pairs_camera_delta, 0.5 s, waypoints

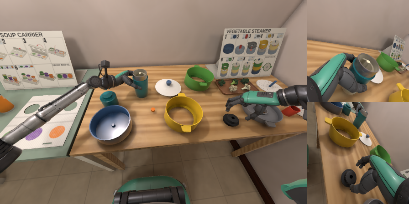R 380 49 458, -2 64 77, -76 -51 40, 63, tips 15 8 124, 24 86 125, 7 86 125, -10 40 66, -21 39 60. L -72 -108 557, 88 32 36, -2 77 -64, 73, tips 15 -2 124, 24 -90 125, 6 -90 125, -10 -43 56, -22 -42 51. Base. Head -5 39. Camera 448, 2 -64 -77

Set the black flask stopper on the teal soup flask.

R: position x=+2 y=+0 z=+0 rotation rx=-0.1 ry=+0.2 rz=-0.2 grip=-1 thumb thumb_x=+0 thumb_y=+0 thumb_z=+0 index index_x=+0 index_y=-1 index_z=+0 middle middle_x=+0 middle_y=+0 middle_z=+0 ring ring_x=+0 ring_y=-1 ring_z=-1 little little_x=+0 little_y=+0 little_z=+0 | L: position x=+0 y=+0 z=+0 rotation rx=+0.1 ry=+0.0 rz=+0.0 grip=-14 thumb thumb_x=+0 thumb_y=-21 thumb_z=+0 index index_x=-1 index_y=+11 index_z=+0 middle middle_x=+0 middle_y=+11 middle_z=-1 ring ring_x=+0 ring_y=+0 ring_z=+0 little little_x=+0 little_y=+0 little_z=+0
